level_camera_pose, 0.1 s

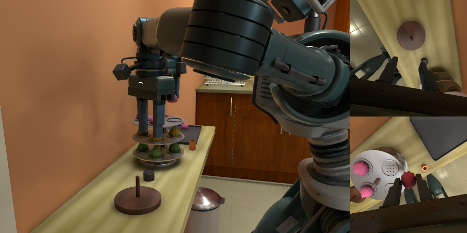R -9 126 919, 1 100 0, 55 0 83, 31. L -55 158 591, -1 100 1, -66 -2 75, 46. Base. Camera 1188, 0 21 98, 100 -1 0
R498531480501600500555500583031 L486540398499600501434498575046 B500500500

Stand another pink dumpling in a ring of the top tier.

R499529468501600499555500583030
